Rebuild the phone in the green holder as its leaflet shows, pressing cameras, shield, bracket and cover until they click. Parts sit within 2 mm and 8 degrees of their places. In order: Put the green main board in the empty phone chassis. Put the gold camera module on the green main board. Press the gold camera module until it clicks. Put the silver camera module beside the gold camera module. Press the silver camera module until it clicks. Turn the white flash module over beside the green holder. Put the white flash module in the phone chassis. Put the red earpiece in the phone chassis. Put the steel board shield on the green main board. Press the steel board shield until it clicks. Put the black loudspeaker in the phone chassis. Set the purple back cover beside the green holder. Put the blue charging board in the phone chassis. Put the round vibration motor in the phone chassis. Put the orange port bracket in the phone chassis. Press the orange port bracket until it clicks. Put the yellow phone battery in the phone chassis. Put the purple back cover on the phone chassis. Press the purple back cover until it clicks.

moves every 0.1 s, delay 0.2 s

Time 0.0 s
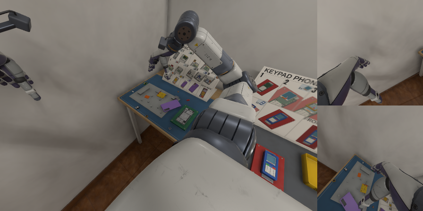C548 R501566365500600500423500564096t515488623i521606624m504606625r487607622l472604602e587566337 L399550313500600500577500436096t515512623i521394624m504394625r487393622l472396602e387530224 E450547

hold
B500500498
B500500494
B499500487
B499500480
B499500473
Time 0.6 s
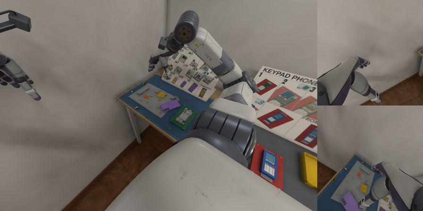C548 R502566365500600500423500564096t515488623i521606624m504606625r487607622l472604602e586566338 L399550313500600500577500436096t515512623i521394624m504394625r487393622l472396602e388530224 E450547

B499500467
B498500461
B498500455
B498500449
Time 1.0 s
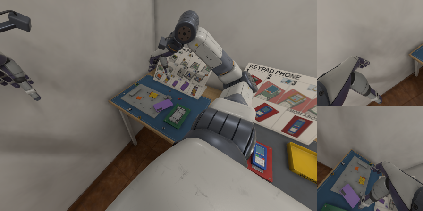C548 R502566365500600500423500564096t515488623i521606624m504606625r487607622l472604602e585566338 L399550313500600500577500436096t515512623i521394624m504394625r487393622l472396602e387530223 E450547

B498500443
B498499439
B497499434
B497499430
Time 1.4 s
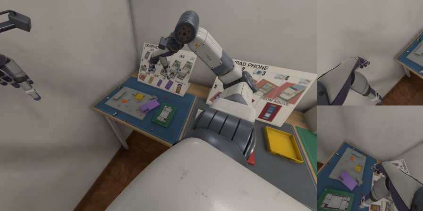C548 R502566365500600500423500564096t515488623i521606624m504606625r487607622l472604602e584566339 L399550313500600500577500436096t515512623i521394624m504394625r487393622l472396602e387530222 E450547

B497499426
B497499423
B497499421
B498499419
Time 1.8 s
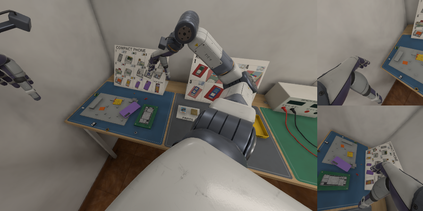C548 R502566365500600500423500564096t515488623i521606624m504606625r487607622l472604602e583566339 L399550313500600500577500436096t515512623i521394624m504394625r487393622l472396602e387530221 E450547

B498498416
B498498415
B498499413
B498499414
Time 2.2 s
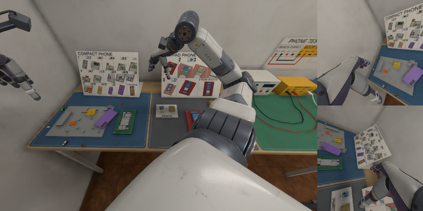C548 R502566365500600500423500564096t515488623i521606624m504606625r487607622l472604602e583566339 L399550313500600500577500436096t515512623i521394624m504394625r487393622l472396602e387530220 E450547

B498498415
B499498415
B499498417
B499499419
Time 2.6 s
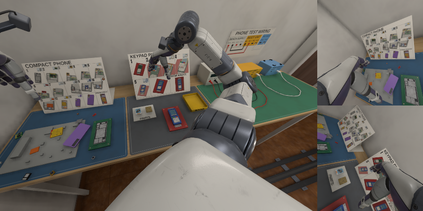C548 R502566365500600500423500564096t515488623i521606624m504606625r487607622l472604602e583566340 L399550313500600500577500436096t515512623i521394624m504394625r487393622l472396602e387530221 E450547

B499499421
B500499423
B500499427
B499499431
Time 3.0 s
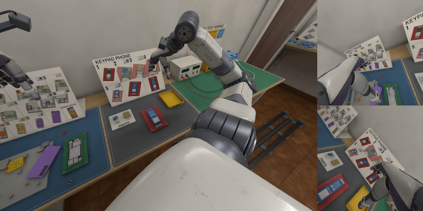C548 R502566365500600500423500564096t515488623i521606624m504606625r487607622l472604602e583566339 L399550313500600500577500436096t515512623i521394624m504394625r487393622l472396602e387530221 E450547

B500499435
B500500440
B500500445
B500500450
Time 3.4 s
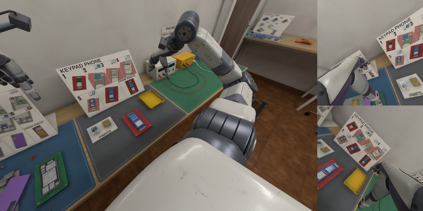C548 R501566365500600500423500564096t515488623i521606624m504606625r487607622l472604602e584566339 L399550313500600500577500436096t515512623i521394624m504394625r487393622l472396602e387530222 E450547

B500500456
B500500462
B500500468
B500500474
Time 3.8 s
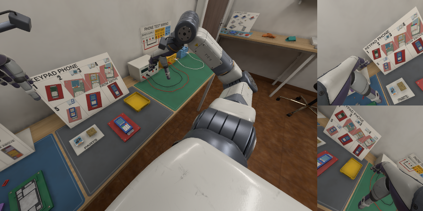C548 R501566365500600500423500564096t515488623i521606624m504606625r487607622l472604602e585566338 L399550313500600500577500436096t515512623i521394624m504394625r487393622l472396602e387530223 E450547

B500500481
B500500488
B500500494
hold
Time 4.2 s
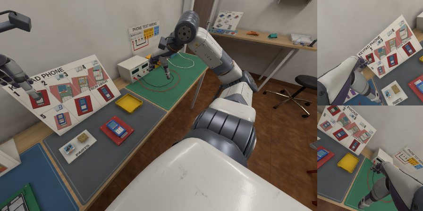C548 R501566365500600500423500564096t515488623i521606624m504606625r487607622l472604602e586566337 L399550313500600500577500436096t515512623i521394624m504394625r487393622l472396602e387530224 E450547

hold
hold
E510500
E532501
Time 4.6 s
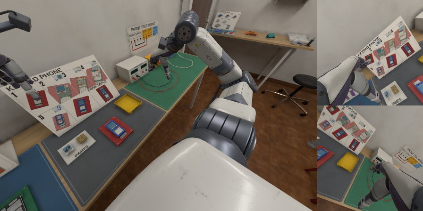C548 R501566365500600500423500564096t515488623i521606624m504606625r487607622l472604602e587566337 L399550313500600500577500436096t515512623i521394624m504394625r487393622l472396602e388530225 E450547

E562502
E593503
E621503
E643504
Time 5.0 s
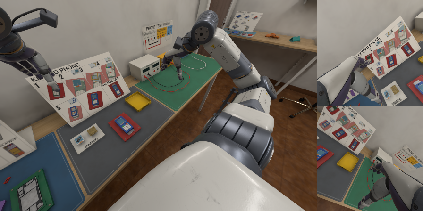C548 R523566363500600500434500575096t515488623i521606624m504606625r487607622l472604602e603566323 L414550328500600500566500425096t515512623i521394624m504394625r487393622l472396602e389530242 E459548

E657504
E662505
E659505
E646504
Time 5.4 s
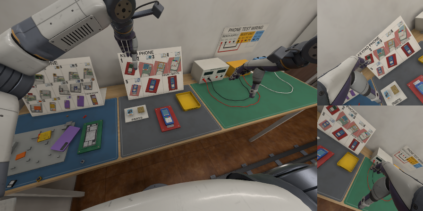C549 R597566327500600500489500599096t515488623i521606624m504606625r487607622l472604602e639565248 L487549360500600500511500401096t515512623i521394624m504394625r487393622l472396602e417529303 E494549

E626504
E598503
E565502
hold
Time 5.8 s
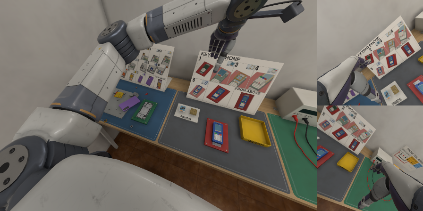C550 R637565253500600500548500588096t515488623i521606624m504606625r487607622l472604602e626565164 L567549344500600500452500412096t515512623i521394624m504394625r487393622l472396602e477529338 E529550

hold
hold
hold
hold
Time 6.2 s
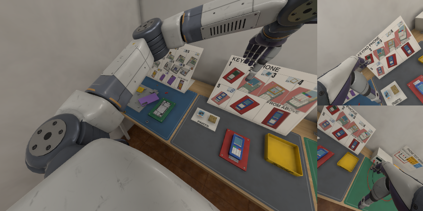C551 R639565230500600500562500578096t515488623i521606624m504606625r487607622l472604602e614565145 L585549331500600500438500422096t515512623i521394624m504394625r487393622l472396602e496529340 E538550

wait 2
Lm500501500
Li498500500m500515500r500508501l500501501
Li496500500m500547485r500538496l502520507
Li495500500m501555465r502563471l505552499
Lm502542453r502554450l507563471
Li498500500m502518464r502527451l505542452
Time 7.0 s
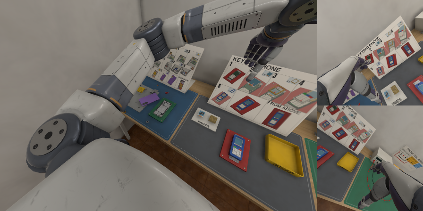C551 R639565230500600500562500578096t515488623i521606624m504606625r487607622l472604602e614565144 L585549331500600500438500422093t515512623i519394624m504414624r487406623l472400605e496529340 E539550

Lr501505472
Lm501502494l500500484
Ll501500498
L497501502t500489501i500511501m500500499r500500499l501500497
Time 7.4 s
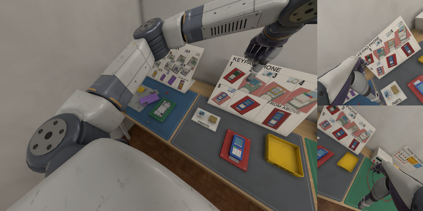C551 R639565230500600500562500578096t515488623i521606624m504606625r487607622l472604602e614565144 L585549331500600500438500422072t515512623i516395624m506456576r490460569l478462565e496529340 E539550

L491504506
L482508511500499501500t500487501i500513500
L473512517501499501500t500490496i499513489
L464515523501499501500t500488490i500514484
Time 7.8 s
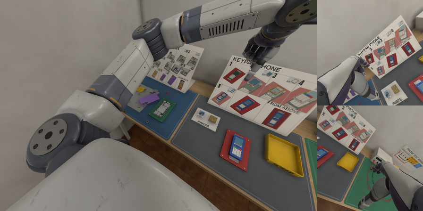C551 R639565230500600500562500578096t515488623i521606624m504606625r487607622l472604602e614565144 L584550332500600500438500422058t515504624i516404625m506456574r490460567l479461560e494530342 E539550

L457519528501499501500t501487483i501511484
L453520531501498501500i501503493e449514514
L451521532500498502500t500496492i500502498e448512510
L451521531500498502500t499499500r500500499
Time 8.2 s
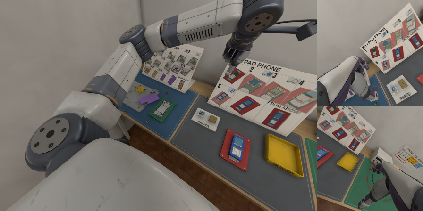C551 R639565230500600500562500578096t515488623i521606624m504606625r487607622l472604602e614565144 L569556341499600502439501421035t516488615i516421610m506456574r490460566l479461560e480535348 E539550

L451522531501498502500t500494500i501507497m500500498r500500497l500499498
L452521531t500498499i500501499m499500500r500500499l500499500
L452521531501498502500t501493497i501505498m500500498r500499498l500500499
L451521531t500502498i499497501m500500501r500500502l500500501
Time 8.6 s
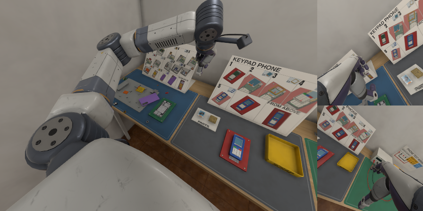C551 R639565230500600500562500578096t515488623i521606624m504606625r487607622l472604602e614565144 L548565355497600503442500419028t516484609i516424608m506456574r490460565l479461559e457542351 E539550

L452521531501498501500e448507487
L451521532501498502500
L451521531501498502500t500501500i500499500
L451522532
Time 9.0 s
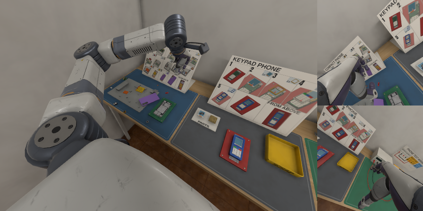C551 R639565230500600500562500578096t515488623i521606624m504606625r487607622l472604602e614565144 L527574368495600504444500417026t516482606i516425607m506456574r490460566l478461559e435547347 E539550

L452521531501498501500
L451521531501498502500
L451522531501498502500
L452521531501498501500
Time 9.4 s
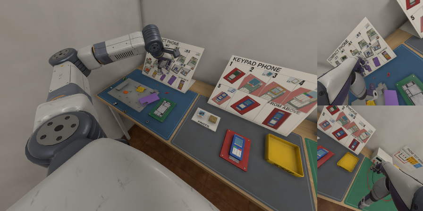C551 R639565230500600500562500578096t515488623i521606624m504606625r487607622l472604602e614565144 L506583382493600505446500416027t516482606i516424607m506456574r490460566l478461559e417550339 E539550

L452521532501498501500
L451521532501498501500
L451522531501498501500
L451521531501498502500
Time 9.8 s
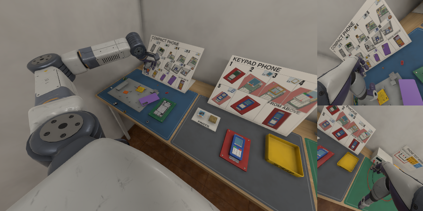C551 R639565230500600500562500578096t515488623i521606624m504606625r487607622l472604602e614565144 L485592396490599506448500415027t516482606i516424607m506456574r490460566l478461559e405550331 E539550

L452521531501498502500
L452521532502498501500
L451522532502498501500
L451521531501498502500
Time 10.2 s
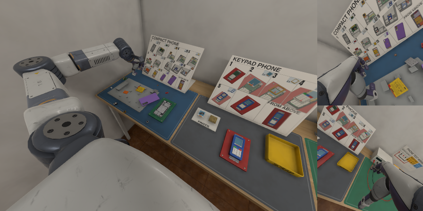C551 R639565230500600500562500578096t515488623i521606624m504606625r487607622l472604602e614565144 L464601409488599506450499413027t516482606i516424607m506456574r490460566l478461559e400550326 E539550

L454520529
L460521526501499501500
L468523521502499501500
L478524515501499501500
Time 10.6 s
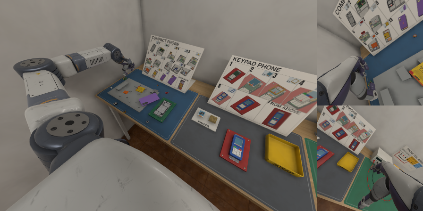C551 R639565230500600500562500578096t515488623i521606624m504606625r487607622l472604602e614565144 L444611422486599507452499412027t516482606i516424607m506456574r490460566l478461559e400551326 E539550

L487524508e506503506
L494521504
L498515502
L500511500
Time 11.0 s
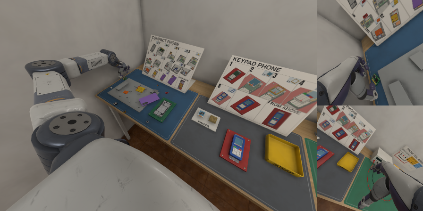C551 R639565230500600500562500578096t515488623i521606624m504606625r487607622l472604602e614565144 L433621429485599507453499411027t516482606i516424607m506456574r490460566l478461559e403554329 E539550

hold
hold
hold
hold
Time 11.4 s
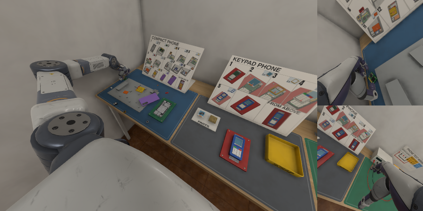C551 R639565230500600500562500578096t515488623i521606624m504606625r487607622l472604602e614565144 L433626429485599508454500411027t516482606i516424607m506456574r490460566l478461559e404555330 E539550

L499504501
L499508502
L499511502
L499511502
L499508502
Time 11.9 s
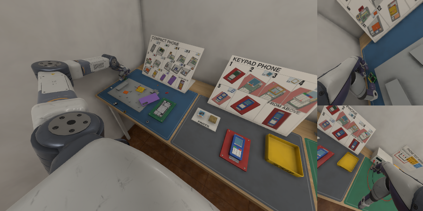C551 R639565230500600500562500578096t515488623i521606624m504606625r487607622l472604602e614565144 L432627430485599508454500411027t516482606i516424607m506456574r490460566l478461559e405555330 E539550

L499505501
L499503500
hold
hold
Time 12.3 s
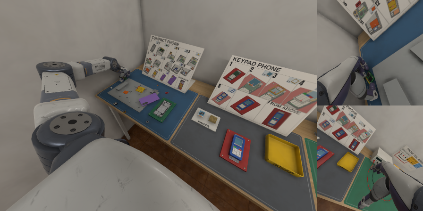C551 R639565230500600500562500578096t515488623i521606624m504606625r487607622l472604602e614565144 L432631431485599508454500411027t516482606i516424607m506456574r490460566l478461559e406556331 E539550

hold
Lt500495500i500505500
hold
hold
Lt501498500i501505500
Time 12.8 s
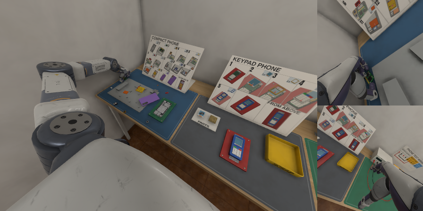C551 R639565230500600500562500578096t515488623i521606624m504606625r487607622l472604602e614565144 L432631430485599508454500411024t516480606i516426607m506456574r490460566l478461559e406557331 E539550

Lt500503500i500501500
Lt500500499i500502499m500500499r500500499l500500499
Li500502499m500500497r500500497l500500497
Lt500496499i500504499l501500497
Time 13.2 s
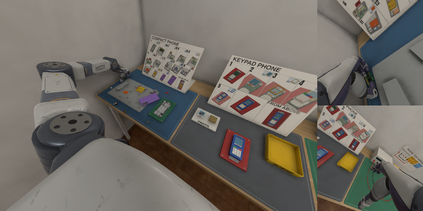C551 R639565230500600500562500578096t515488623i521606624m504606625r487607622l472604602e614565144 L432631431485599508454500411021t516479606i517430607m506456574r490460566l478461559e406556331 E539550

Lm500500497r500500497
Lm500500497r500500497l501499498
L500497500i501504499m500500497l500500498
L500490501m500500497r500500497l500500498
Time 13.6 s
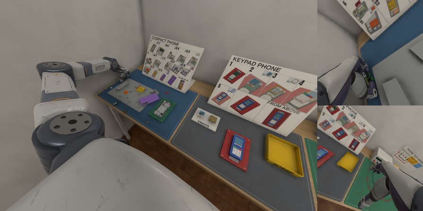C551 R639565230500600500562500578096t515488623i521606624m504606625r487607622l472604602e614565144 L432631431485598508454500411020t516478606i517430607m506456570r490460563l479460556e406556332 E539550

L500480501m500500497r500500497l500500498
L501470499
L505466495500503500500t500497499i500504499m500499498r500499498l500499498
L510469490500507500500t501497500i500503500m500499498
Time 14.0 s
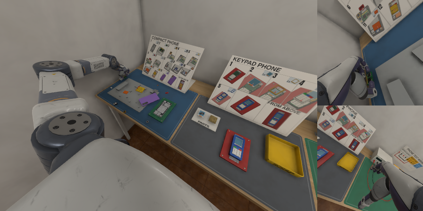C551 R639565230500600500562500578096t515488623i521606624m504606625r487607622l472604602e614565144 L432625430485598508454500411017t516476606i518433607m506456567r490460559l479460554e405555331 E539550

L514478487500509500500t501496501i500503502m500501508r500500507l500501507
L510490491500506500500t501496501i500503502m500501509
L504498497t500496501i500504501
Lt500496500i500505500
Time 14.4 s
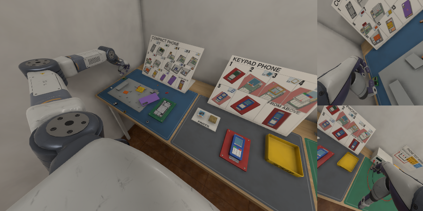C551 R639565230500600500562500578096t515488623i521606624m504606625r487607622l472604602e614565144 L436614427485598510445500416011t517473606i518437607m506457569r490460562l478461556e401552327 E539550

L500500500t500497500i501505500
Lt501497500i501505500
Lt501497500i501505500
Lt500497500i500505500
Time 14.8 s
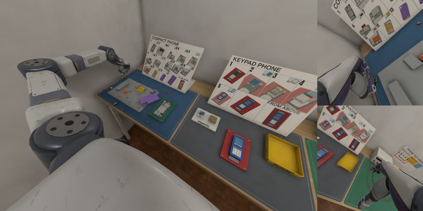C551 R639565230500600500562500578096t515488623i521606624m504606625r487607622l472604602e614565144 L437613426485598510445500417004t517468606i518442608m506457574r490460566l478461560e401552327 E539550

Lt500501500
Lt500498499i500503498m500500499l501500499
L498501501501503502500t500500499i500500498
L496503503503507504500t499507502i499490500m500500501
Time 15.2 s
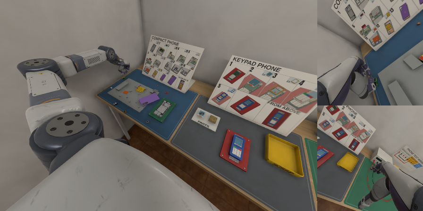C551 R639565230500600500562500578096t515488623i521606624m504606625r487607622l472604602e614565144 L437613426485598510445500417000t518466607i519447608m506456574r490460566l478461560e401552327 E539550

L493508505505512506500t499513502i498480501m500500501
L488515508508517508500t498513500i497479501l500500501
L488521508507517508500t499510499
L490525507505510505500
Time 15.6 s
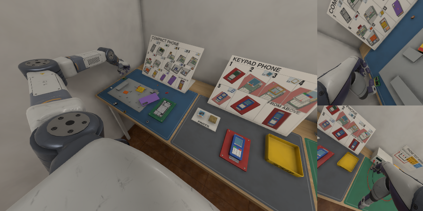C551 R639565230500600500562500578096t515488623i521606624m504606625r487607622l472604602e614565144 L434616428481597517434500425014t517474608i518434608m506457574r490460566l479461559e401552327 E539550

L494523505502504502500t500503500
L497518503
L499510502
L500504501
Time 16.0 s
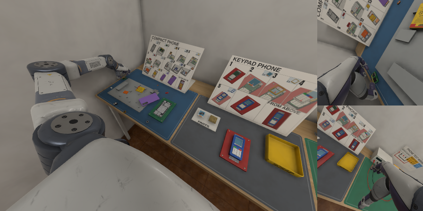C551 R639565230500600500562500578096t515488623i521606624m504606625r487607622l472604602e614565144 L430625431477594526425500434026t516482607i516424608m506457574r490460566l479461560e403555329 E539550

hold
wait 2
L499503500
L498506501
L498508502500501500500
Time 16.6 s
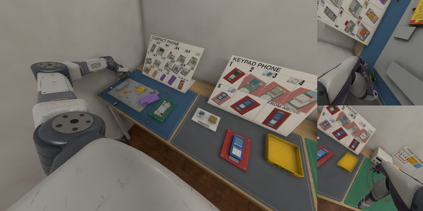C551 R639565230500600500562500578096t515488623i521606624m504606625r487607622l472604602e614565144 L430627432477594526425500434026t516482607i516424608m506457574r490460566l479461560e404556330 E539550

L498508502
L499506502
L500504501
L500502501
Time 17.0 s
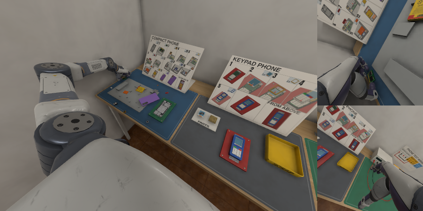C551 R639565230500600500562500578096t515488623i521606624m504606625r487607622l472604602e614565144 L429630432477594526425500434026t516482607i516424608m506457574r490460566l479461560e405557330 E539550

hold
hold
Lt501495500i501505500
hold
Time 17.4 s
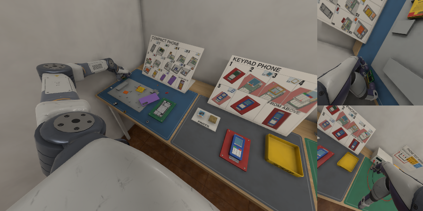C551 R639565230500600500562500578096t515488623i521606624m504606625r487607622l472604602e614565144 L429631433478594526424500434026t516482607i516424608m506457574r490460566l479461560e406558331 E539550

Li501505500
Li501505500
Li500505500
Li500502500
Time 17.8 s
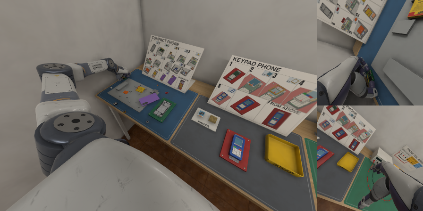C551 R639565230500600500562500578096t515488623i521606624m504606625r487607622l472604602e614565144 L429631433478594526424500434019t517477607i517429608m506457574r490460566l479461560e406558331 E539550

Lt499500499i500501499l500500499
Lt500498499i501502499m500500497r500500498l500500497
Lr500500497
Lt500497499i500504499m500500497r500500497
Li500504499m500500497r500500497l500500498
